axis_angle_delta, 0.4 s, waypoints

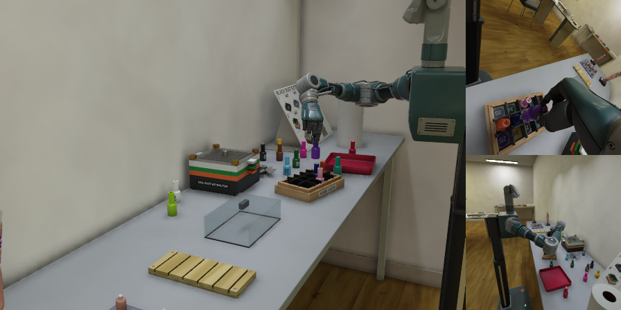R 427 -87 1080, -1 1 -100, -37 93 2, 5, tips 15 33 124, 15 62 125, 7 45 63, -10 42 56, -22 42 51. Base. Camera 124 1592 1488, 34 -90 -27, -94 -35 -2

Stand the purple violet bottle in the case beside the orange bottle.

position: 1.8 -5.3 -4.2; rotation: -0.99 0.13 0.09 0.4; gripper: 0.0; thumb: 0.1 1.3 -0.4; index: 0.2 -1.4 -0.4; middle: 0.0 -0.1 0.1; ring: 0.0 0.0 0.0; little: 0.1 0.0 0.0
base: 0.0 0.0 0.0
